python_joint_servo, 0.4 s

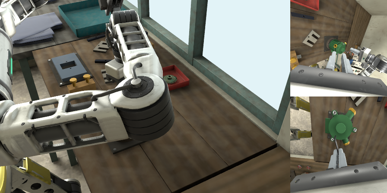R joints 102 23 -90 106 -78 92 -34, 380 -38 187, 0 0 -100, 89 46 0, 4. L joints 87 67 -69 97 129 -83 -145, 431 218 269, 0 -71 -71, 1 -71 71, 18. Torso joints 373. Base. Camera 214 -665 679, 25 76 -60, 94 -34 -3
right.servo_j([1.775, 0.404, -1.568, 1.849, -1.368, 1.598, -0.596])
right.gripper.move(0.004)
left.servo_j([1.523, 1.161, -1.212, 1.699, 2.252, -1.445, -2.533])
left.gripper.move(0.018)
torso.move(0.373)
base.move(0.000, 0.000, 0.000)

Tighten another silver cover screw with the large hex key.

right.servo_j([1.796, 0.442, -1.585, 1.895, -1.354, 1.599, -0.590])
right.gripper.move(0.000)
